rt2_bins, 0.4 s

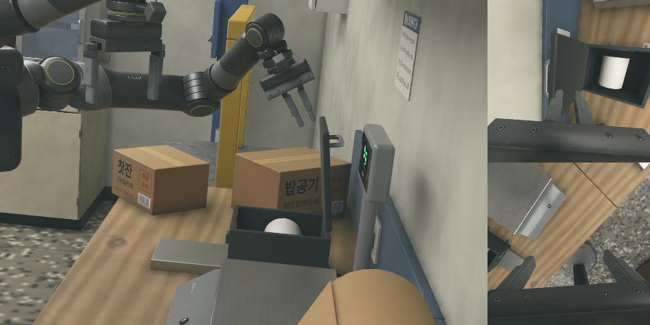R 598 79 457, 0 0 -100, 0 -100 0, 110. L 515 619 360, 38 35 -86, -60 -61 -51, 18. Camera 1699 -679 701, -70 67 -25, 67 74 9

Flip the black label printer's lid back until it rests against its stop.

0 129 128 128 128 128 128 0 153 152 123 128 128 128 214
